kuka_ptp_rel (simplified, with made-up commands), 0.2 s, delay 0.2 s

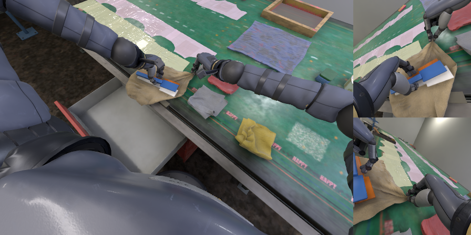R joints 77 16 -99 86 31 -27 70, 592 132 874, 15 40 -90, 74 56 37, 0, tips 13 39 125, 25 48 125, 2 46 125, -10 43 56, -22 42 51. L joints -46 130 17 127 38 -35 102, 479 265 885, -1 -6 -100, -100 2 1, 25, tips 14 -26 124, 23 -67 126, 6 -67 125, -10 -43 56, -22 -41 51. Torso joints 655. Base. Head 22 62. Camera 110 24 1347, 43 18 -88, 38 -93 0

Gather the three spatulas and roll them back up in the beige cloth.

R: PTP_REL {A1 -0.01, A2 0.03, A3 0.02, A4 0.05, A5 -0.03, A6 -0.02, A7 0.01}
L: PTP_REL {A1 3.71, A2 0.35, A3 -2.37, A4 -0.17, A5 2.44, A6 3.54, A7 -3.20}
L: GRIP(31.4)
L: SET_little({little_x 1.4, little_y 1.5, little_z 3.6})
